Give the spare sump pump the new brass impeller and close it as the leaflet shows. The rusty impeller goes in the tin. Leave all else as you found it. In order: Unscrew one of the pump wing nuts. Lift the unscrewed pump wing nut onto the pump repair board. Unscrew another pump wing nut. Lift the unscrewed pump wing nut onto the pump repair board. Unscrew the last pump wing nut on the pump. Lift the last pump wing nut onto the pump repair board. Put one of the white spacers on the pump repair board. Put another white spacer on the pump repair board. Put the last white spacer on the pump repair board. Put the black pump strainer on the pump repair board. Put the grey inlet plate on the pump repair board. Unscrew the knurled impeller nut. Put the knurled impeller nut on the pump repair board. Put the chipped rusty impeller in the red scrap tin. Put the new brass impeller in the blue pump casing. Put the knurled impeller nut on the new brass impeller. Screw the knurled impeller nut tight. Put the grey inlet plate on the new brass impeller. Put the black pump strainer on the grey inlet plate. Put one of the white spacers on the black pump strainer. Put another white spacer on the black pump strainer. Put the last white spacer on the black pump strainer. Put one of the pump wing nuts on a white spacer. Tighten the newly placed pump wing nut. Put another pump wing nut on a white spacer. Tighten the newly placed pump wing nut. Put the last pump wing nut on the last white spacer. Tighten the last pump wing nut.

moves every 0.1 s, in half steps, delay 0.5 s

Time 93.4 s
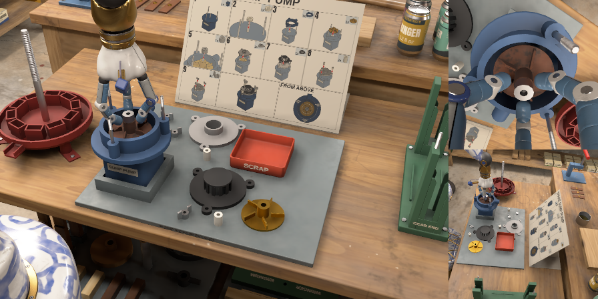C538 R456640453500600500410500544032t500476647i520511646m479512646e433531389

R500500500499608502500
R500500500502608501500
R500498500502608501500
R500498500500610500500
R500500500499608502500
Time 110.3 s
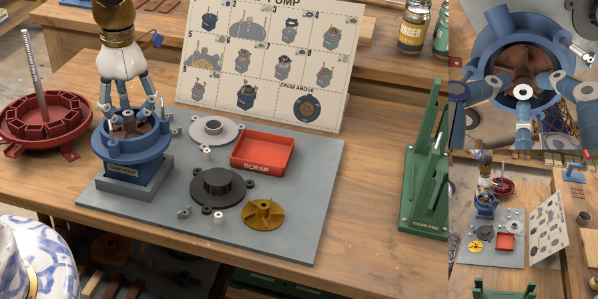C538 R456639453500600500525500403031t500476646i521512647m480512646e418533395

hold
Rt500502500i497498500m502499500
Rt500508500i492496500m507496500
R501500498499498502500t500502500i498499499m502499499
R501500498499494502500t500506498i491495496m509495496
R500498500500488500500t500503500i496498500m503498500
R500498500501476498500i498499501m498501501
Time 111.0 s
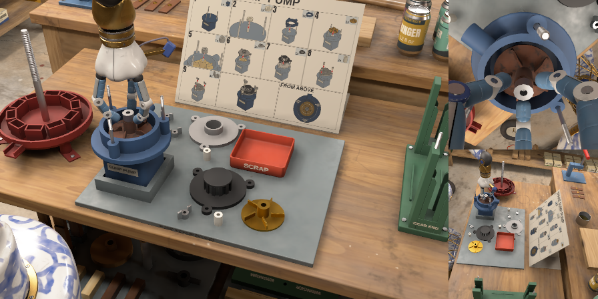C538 R456639453500600500487500401031t500477646i521512647m480512646e415533397

R500498500500458500500t500502499i497498498m503498498
R500500500500428500500t500508495i489492492m512493493
R498500499500404500500t500513493i485489489m516491490
R498498499500396500500t500513493i484488489m516491491
R499498502500394500500
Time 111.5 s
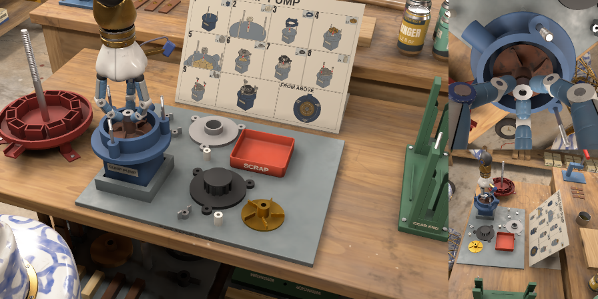C538 R456639453500600500494500400018t500483646i514509646m485509646e416533397

R500498500501392498500m514491492
R498498499501392498500
R498496499500392500500
R498498499500392500500
R498498499500392500500
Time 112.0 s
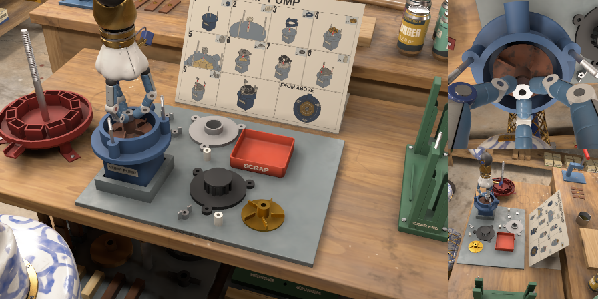C538 R456639453500600499567500426015t500484645i512508645m487508644e419532395

R498496499498392499500
R499498497498394499500
R499498497500394500500i485487490
R501496498500392500500
R501496498500392500500
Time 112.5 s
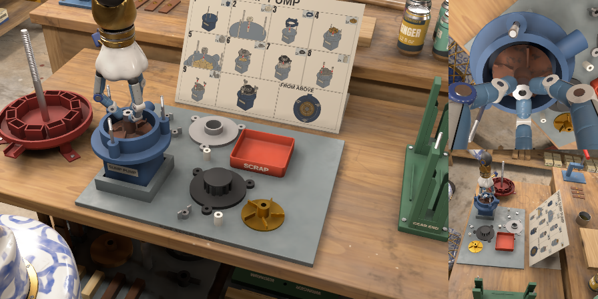C538 R456639453500600500598500521015t500484645i512509645m487508645e423532393

R501498498500392500500
R501498498498392499500
R501496498498394499500
R501498498500394500500i485487489m513490492
R501498498500392500500
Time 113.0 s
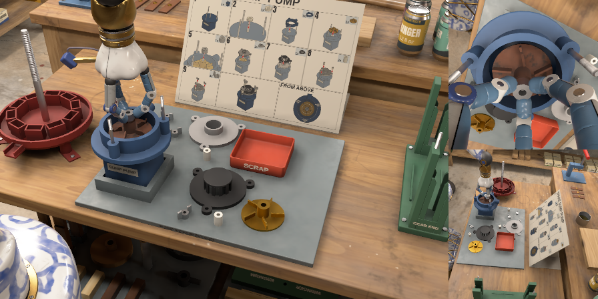C538 R456639453500600500533500595015t500484645i513508645m487508645e427531391

R501496498501392498500
R503498499500392500500
R503498499498392499500
R503496499499394497500
R503498499501392498500
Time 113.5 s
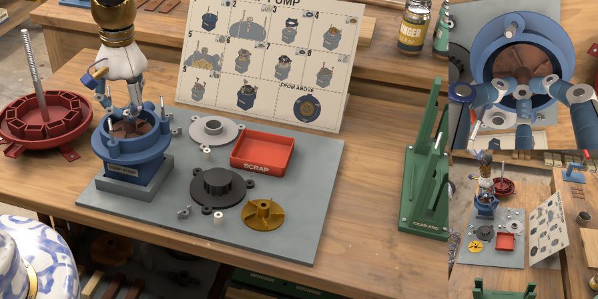C538 R455639453500600500436500577015t500484645i513508645m487508645e431531390

R503498499500392500500
R503498499500400500500
R502498501500440500500
R502498501500480500500i486486489
hold
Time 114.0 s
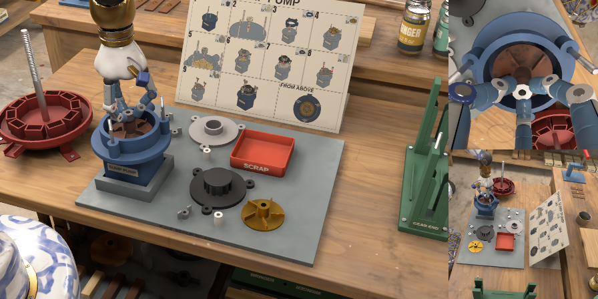C538 R455639453500600500401500484015t500484645i512508645m487508645e434531388

hold
Rt500507497i492493495m507495497
Rt500501500i499500500m501500500
R502498501500504500500t500499500i501501500m499500500
R502498501500508500500t500498500i501500500m499500500
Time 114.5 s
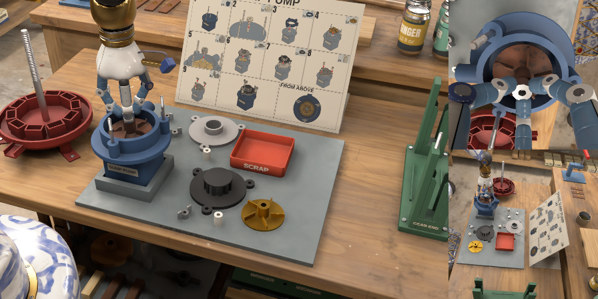C538 R455639453500600500427499432015t500484645i512508645m487508645e437532387

R502500501500520500500t500498499i502500499m498500499
R500500500500536500500t500497499i502501499m498501499
R500500500500566500500t500498500i502501500m498500499
R500498500500594500500
R500498500500606500500
R500500500500608500500t500499501i503501501m498501501
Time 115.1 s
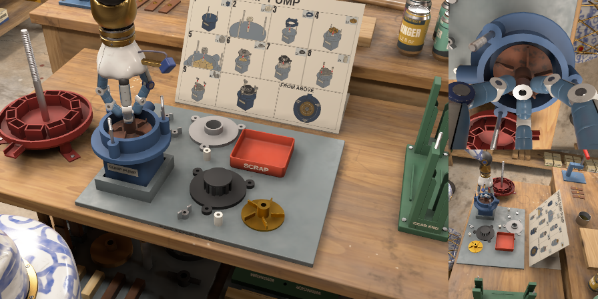C538 R456639453500600500424499435020t500482646i514509646m485510646e437532387

R500500500502608501500t500498501i504501501
R500500500502608501500t500498501i504501501m497502502
R500500500500610500500m498501501
R500500500499608502500
R498498499499608502500t500499500i501501500
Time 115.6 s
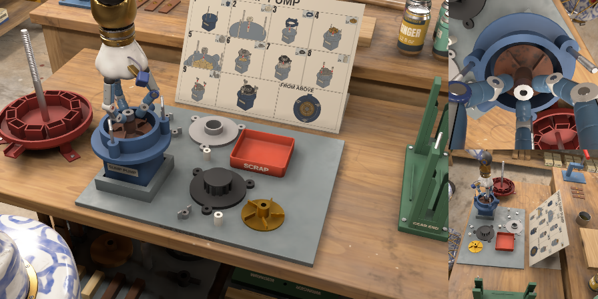C538 R456639453500600500400500507024t500479645i516510645m483510645e434531388

R500498500500608500500
R499500502500608500500
R500500500502608501500
R500500500502608501500
R500500500500610500500
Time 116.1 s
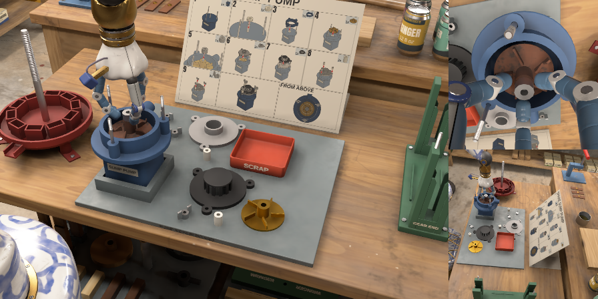C538 R456639453500600500456500590030t500477646i520511646m480512646e431531389

R500500500499608502500
R500500500502608501500
R500498500500608500500
R498498499500608500500
R500500500500608500500
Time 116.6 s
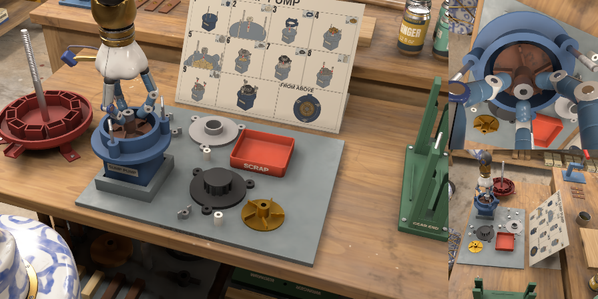C538 R456639453500600500556500583031t500476646i521512646m480512646e427531391

R500500500500608500500
R500500500500608500500
R500500500502608501500e479504509
R500500500502608501500
R500500500500608500500
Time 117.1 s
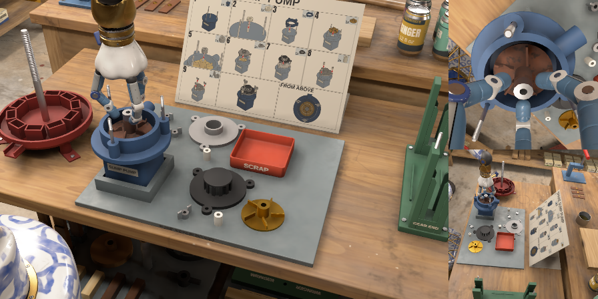C538 R456639453500600500600500494031t500476646i521512646m480512646e424531392

R500500500499608502500
R498500499499600502500
R498500499500562500500
R500500500
hold
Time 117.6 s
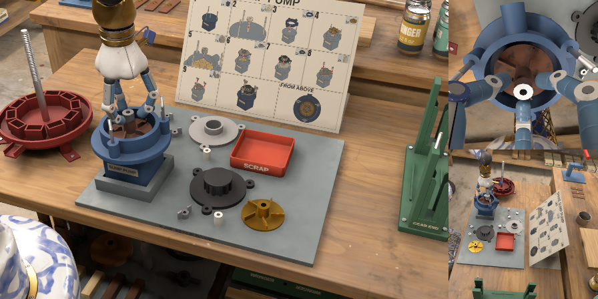C538 R456639453500600500545500411031t500476646i521512646m480512646e419532395

hold
Rt500502500i498499500m502499500
R500500500498498499500t500508500i493496500m507496500
R500500500498494499500t500504500i497498500m503499500
R500498500500490500500t500505498i494496497m507496497
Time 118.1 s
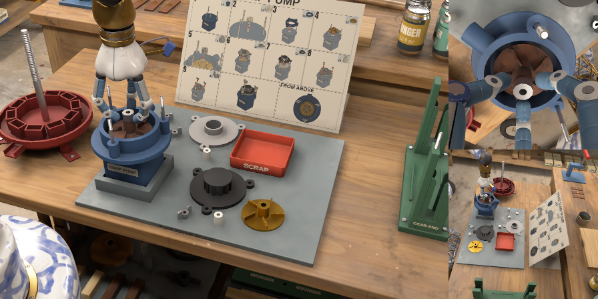C538 R456639453500600500488500401031t500476646i521512646m480512646e416533396

R500498500500476500500t500502500i499499500m502499500
R500500500500456500500t500504501i497499501m503498501
R500500500500428500500t500503499i496498499m504498499
R501500498500402500500t500508495i488493493m512493493
R501500498500390500500t500514491i482488487m519490487
R500498500500390500500m518491488
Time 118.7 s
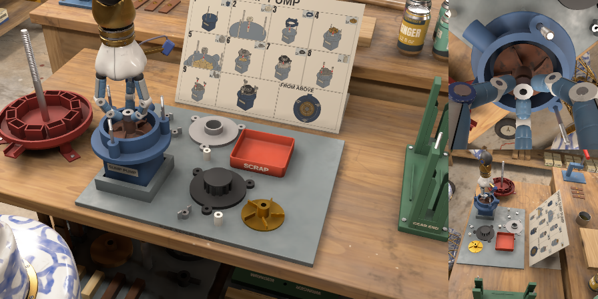C538 R456639453500600499495499400019t500482646i516509645m485509645e416533396

R500496500500390500500i484490490m517492489
R500496500500390500500
R500496500500390500500
R500496500500390500500t500513494
R501496498500388500500
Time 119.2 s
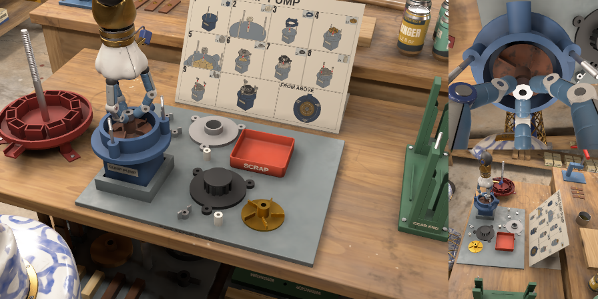C538 R456639453500600499570500428015t500484645i514508645m487507645e419532395

R501496498500390500500
R500496500500390500500
R500496500500388500500
R501496498500390500500
R501496498500390500500
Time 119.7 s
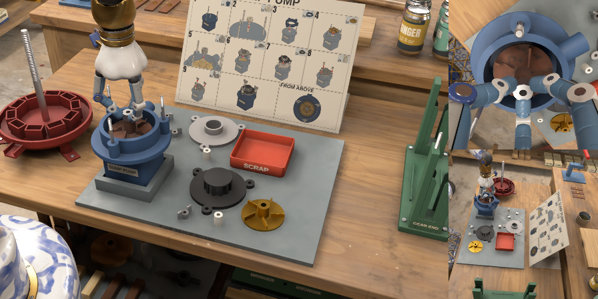C538 R456639453500600499597500526015t500484645i514508645m487508645e424532393

R501496498498388499500
R500496500498390499500
R500496500500390500500
R501496498500390500500
R501500498500390500500
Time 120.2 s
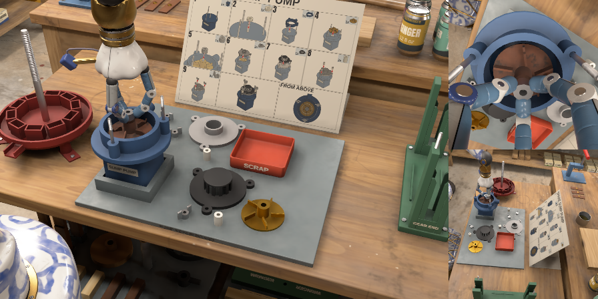C538 R456639453500600500525500597015t500484645i514508645m487508645e427531391

R500500500500390500500
R500500500500388500500
R500500500500388500500
R500500500501390498500
R500498500501390498500
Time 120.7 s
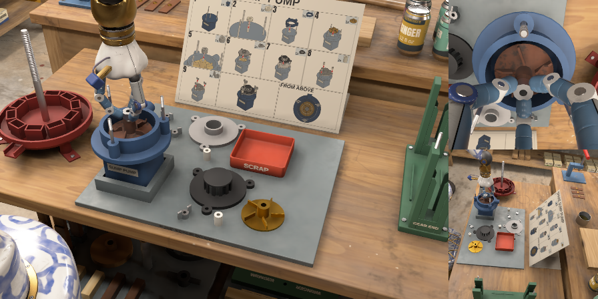C538 R456639453500600500427500569015t500484645i514508645m487508645e431531389

R501498498498390499500
R500498500498398499500m515490490
R500488500500438500500
R501472498500478500500
R501446498
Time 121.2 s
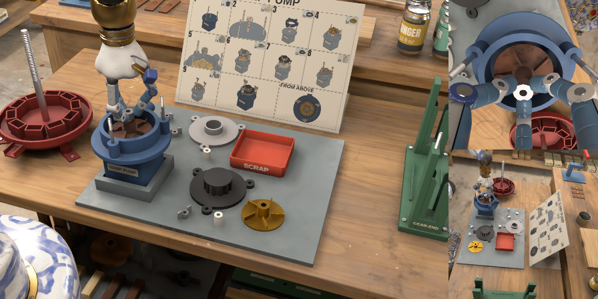C538 R456639453500600500405500470015t500484645i514508645m487508645e435531388

R503428499500502500500
R523440494500510500500
R550464491500518500500
R577484487499530502500
R596494481499542502500
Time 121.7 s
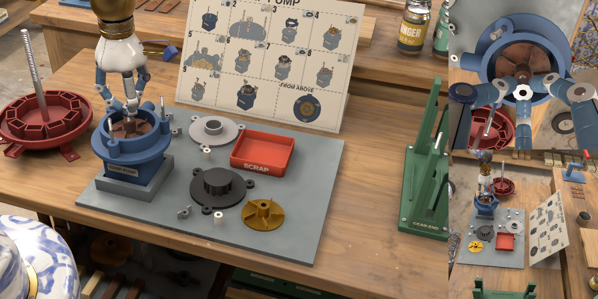C538 R456634453500600500439500421015t500484646i514507645m487508645e436531386

R606500479500550500500
R609500479501550498500
R606500479501550498500
R606500479500550500500
R606500479498550499500
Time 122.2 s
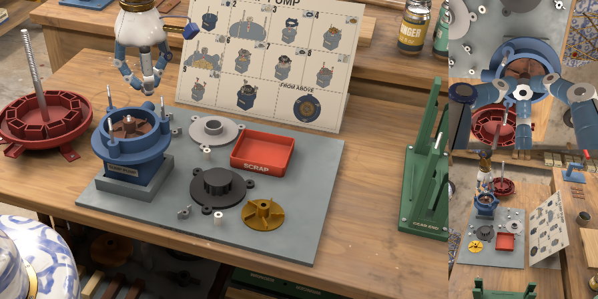C538 R469623451499600500426499433015t500484646i514507645m487508645e436530382

R606504479499548497500
R603514480501548498500
R602524479501550498500
R596540481501550498500
R585556484501550498500t500513493i483491490m515490491
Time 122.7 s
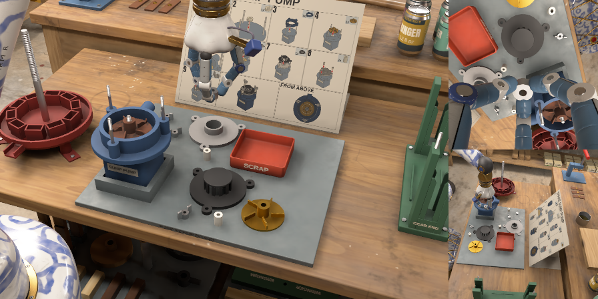C538 R499623445499600500403499475015t500484646i514507645m487508645e448535385

R571574486501550498500
R558588490501548498500
R540598494501548498500
R524604497499548497500
R512606499501544498500
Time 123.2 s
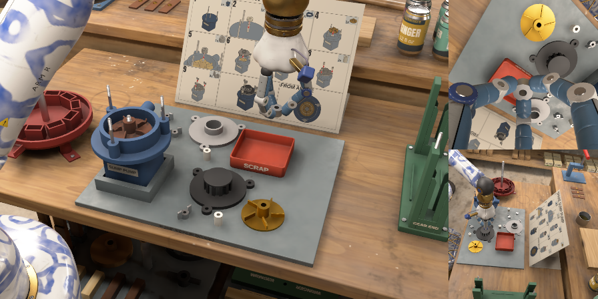C538 R526630440499600500403499523015t500484645i514507645m487508645e463546391

R504606502501536498500
R499594502501522498500
R497576501
R498550499
R498528499
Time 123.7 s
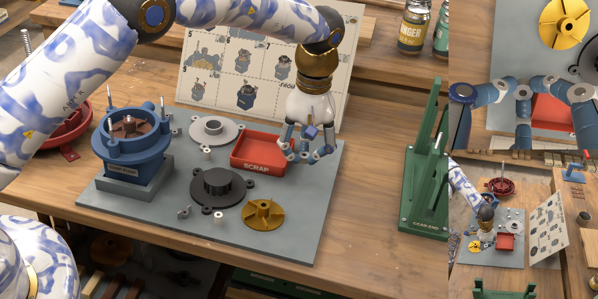C538 R539656438499600499423500564015t500484645i514508645m487508645e475561397

hold
hold
R500500500
hold
Rt500510495i487493492m512492493
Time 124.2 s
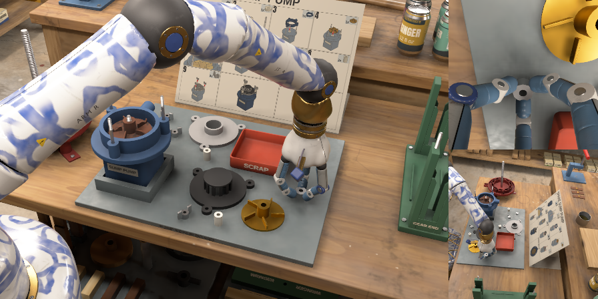C538 R539676438499600500433500574015t500484645i514508645m487508645e479572401

Rt500503499i495498498m504497498
Rt500499500i501500500m499500500
Rt500499500i501501500m499501500
Rt500499500i502501500m499501500
Rt500498500i502501500m499501500
Rt500494500i505503500m495503500
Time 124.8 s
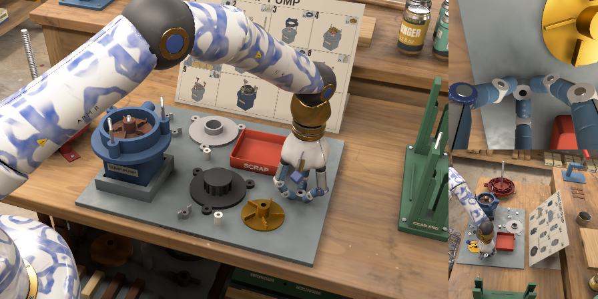C538 R539677438500600500433500574016t500484645i514508645m487508645e480572401

R500496500t500493500i506503500m493504500
R500490500t500494501i505503501m494503501
R500470500m496502501
R500446500t500498500i502501501e482472500
R498420499
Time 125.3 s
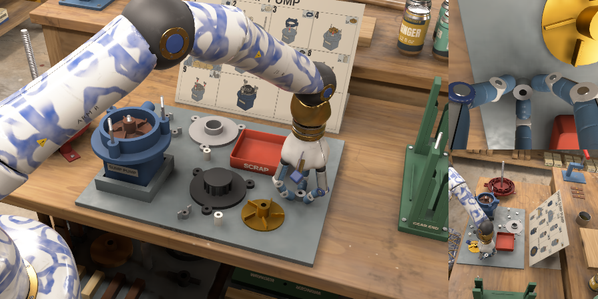C538 R539677438500600500433500574022t500481646i517510645m484509646e480572401

R496400503i501501500
R492394502
R485392503
R470398505
R457404509
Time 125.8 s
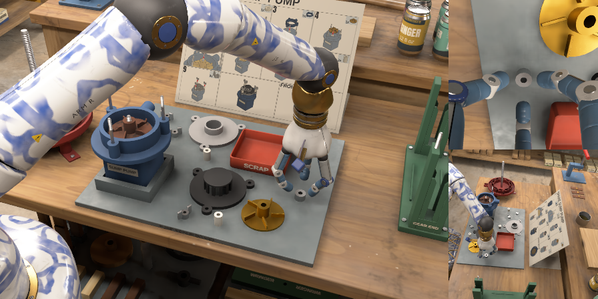C538 R539668438500600500433500574036t500474647i523513646m477513646e478568401

R440414511499502502500
R424426516
R409446517
R402462518
R398478521499502502500
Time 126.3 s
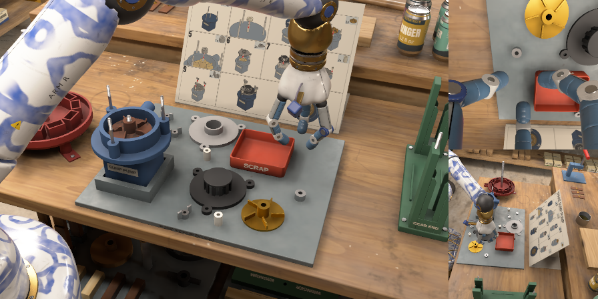C538 R534640439500600500433500574037t500473646i523514646m477513647e469555397

R393490522
R393496522
R391498521
R393500522
R394500521499502502500
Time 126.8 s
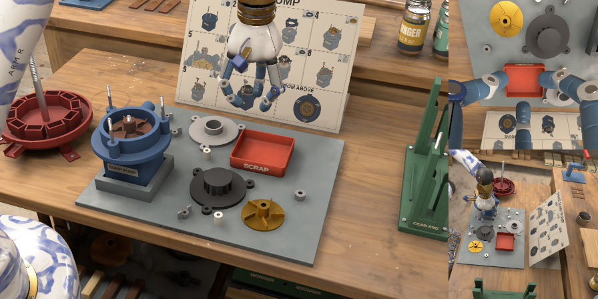C538 R511624443501600500434500575037t500473646i523514646m477513647e453540392

R394500521
R396502521
R408506519
R424518514
R455546508
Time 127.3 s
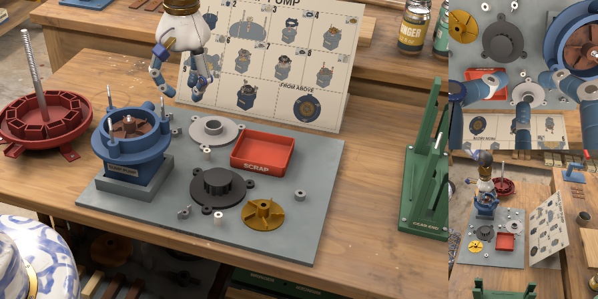C538 R481623448501600500434501575037t500473646i523514646m477513647e437532387

R482570504502500501500
R496570503
R500558500
R500544500
R502532501
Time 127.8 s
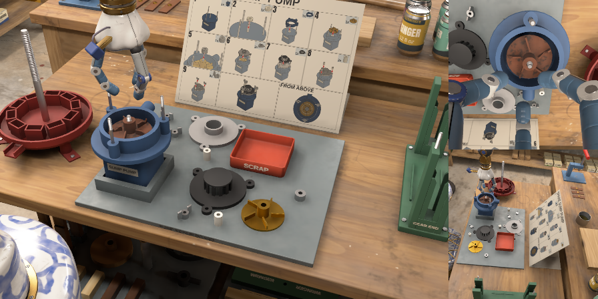C538 R457626453501600499435501576037t500473646i523514646m477513647e429529384

R501518498
hold
hold
hold
Rt500502500i498499500m502499500
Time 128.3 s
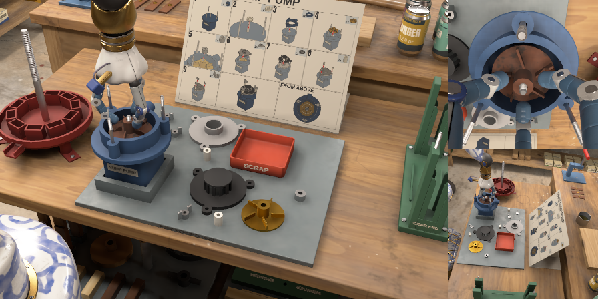C538 R456642453500600500435500576037t500473646i523514646m477513647e431532391

Rt500508500i493496500m507496500
Rt500511500i490494500m510494500
Rt500504500i497498500m502499500
Rt500505498i493496497m507496497
Rt500509495i487493493m514492492
Rt500513494i483490491m518490490
